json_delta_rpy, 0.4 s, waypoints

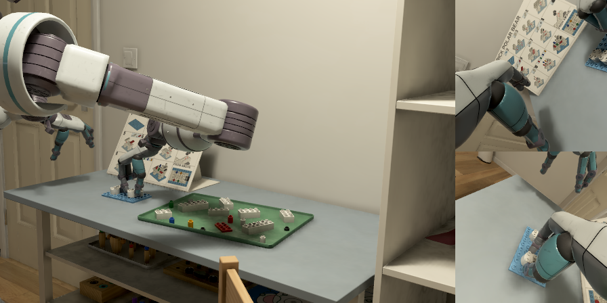R 636 -117 38, 0 1 -100, 24 97 1, 12, tips 22 36 153, 23 81 155, 9 56 78. L 679 148 142, 40 26 -88, -84 48 -24, 119, tips 22 14 152, 30 -130 154, 6 -130 154. Camera -1048 -1081 567, 92 34 -20, 35 -94 3

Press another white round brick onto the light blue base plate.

{"right": {"position": {"x": 0.4, "y": -0.3, "z": -3.5}, "grip": 0.00, "thumb": {"thumb_x": 4.2, "thumb_y": 29.0, "thumb_z": -9.3}, "index": {"index_x": 4.6, "index_y": -28.9, "index_z": -10.0}, "middle": {"middle_x": 0.0, "middle_y": 0.0, "middle_z": -0.1}}, "left": {"position": {"x": 0.0, "y": 0.1, "z": 0.0}}}
